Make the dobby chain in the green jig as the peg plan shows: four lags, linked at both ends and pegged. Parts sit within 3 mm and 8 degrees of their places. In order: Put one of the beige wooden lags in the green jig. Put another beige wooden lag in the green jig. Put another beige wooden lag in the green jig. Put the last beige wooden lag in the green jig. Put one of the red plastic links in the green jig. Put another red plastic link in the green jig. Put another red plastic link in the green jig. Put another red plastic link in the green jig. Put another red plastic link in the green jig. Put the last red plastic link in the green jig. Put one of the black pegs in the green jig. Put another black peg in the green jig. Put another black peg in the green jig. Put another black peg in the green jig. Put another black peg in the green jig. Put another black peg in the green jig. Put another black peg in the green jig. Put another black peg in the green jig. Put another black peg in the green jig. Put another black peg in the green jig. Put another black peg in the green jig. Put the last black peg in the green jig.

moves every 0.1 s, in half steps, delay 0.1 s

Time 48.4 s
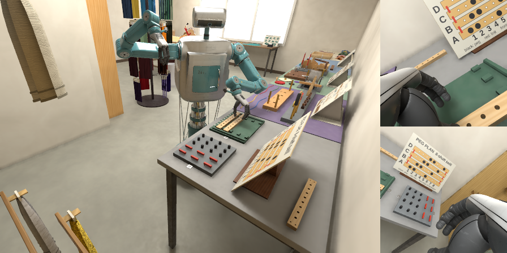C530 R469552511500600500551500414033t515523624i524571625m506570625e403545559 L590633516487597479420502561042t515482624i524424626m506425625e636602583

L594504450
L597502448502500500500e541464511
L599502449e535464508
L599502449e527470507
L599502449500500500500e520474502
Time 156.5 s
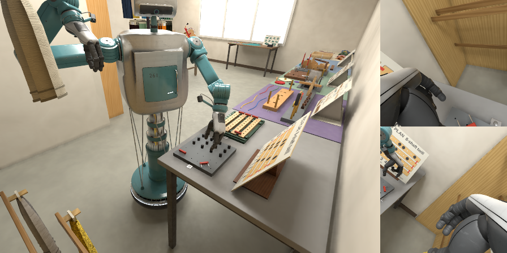C530 R421540417500600500572500430033t515523624i524571625m506570625e351541440 L528615413468595505465484592035t515488625i515419625m506456574e543584502

L503484448506464509500
L503488452503466507500
L501496462499466506500
L498506475493464505500
L498518487487466502500
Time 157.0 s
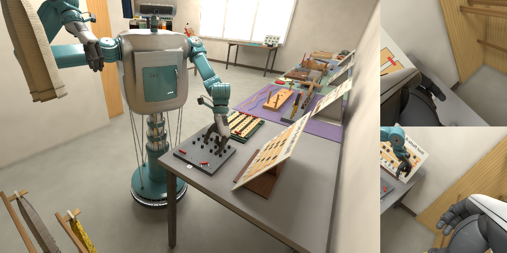C530 R421540417500600500572500430033t515523624i524571625m506570625e351541440 L528612401460592496439477576035t515488625i515419625m506456574e536578493

L496528497484466499500
L493532503480466498500
L493534505480468498500
L493534505480468498500
L493534505480468498500
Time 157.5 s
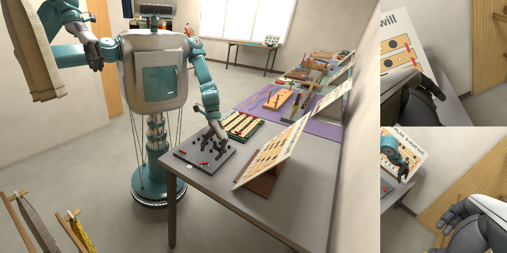C530 R421540417500600500572500430033t515523624i524571625m506570625e351541440 L527619399466589469418488556035t515488625i515419625m506456574e531590501

L491536504480466498500e486528522
L491536503480466498500e491520517
L493536503480466498500e490514512
L491534503482468499500e489508506
L491534503482468499500e490502498
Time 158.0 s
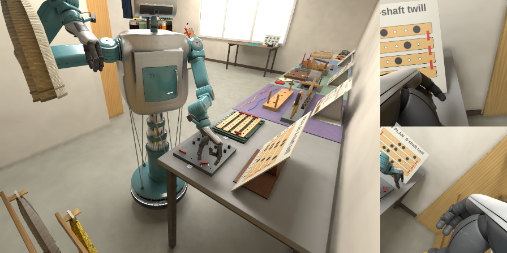C530 R421540417500600500572500430033t515523624i524571625m506570625e351541440 L526628399480581445405497530035t515488625i515419625m506456574e527595505

L493532503482470499500e487498494
L496526501484474499500e485496493
L496518501490482500500e487496492
L498510502494488501500e493498493
hold
